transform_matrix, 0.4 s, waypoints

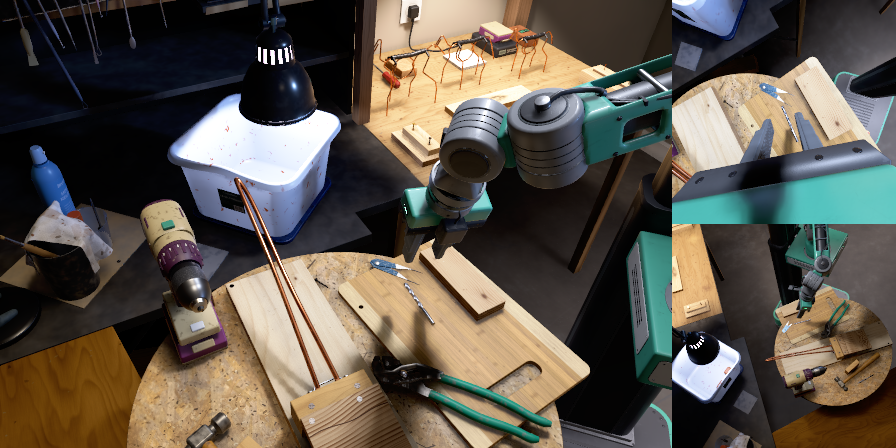R 179 -473 124, -24 -17 -96, -50 86 -3, 36. Camera 799 -423 726, -71 -22 -67, -31 95 1
matrix: -0.831 -0.501 -0.242 0.179 -0.473 0.865 -0.168 -0.473 0.294 -0.025 -0.956 0.124; gripper: 0.036

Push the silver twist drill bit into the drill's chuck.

matrix: -0.714 -0.649 -0.261 0.183 -0.610 0.761 -0.223 -0.479 0.344 0.000 -0.939 0.085
